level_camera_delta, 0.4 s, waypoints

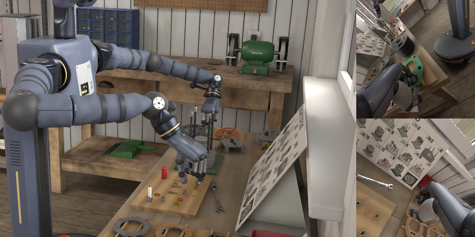R 54 494 1074, 0 100 0, 97 0 -25, 10, tips 15 29 125, 15 65 126, 7 43 74, -10 40 66, -21 39 59. L 145 615 1905, -1 100 -4, 25 4 97, 6, tips 17 -31 106, 18 -62 108, 6 -44 74, -10 -40 66, -22 -39 60. Base. Camera 608, 1 29 96, 100 -4 0

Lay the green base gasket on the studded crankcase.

Rt500500500i500500500m500500500r500500500l500500500 L500500500500500500494t501495500i501508500m500500500l500500500 B500500500
